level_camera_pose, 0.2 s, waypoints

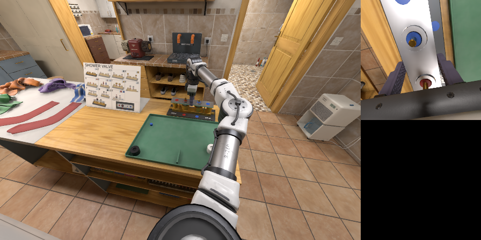R 74 420 648, 1 100 1, -21 1 -98, 57. Base. Camera 1380, 0 67 74, 100 0 0
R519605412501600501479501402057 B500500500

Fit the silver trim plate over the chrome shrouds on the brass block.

R518606412501600501479501402048
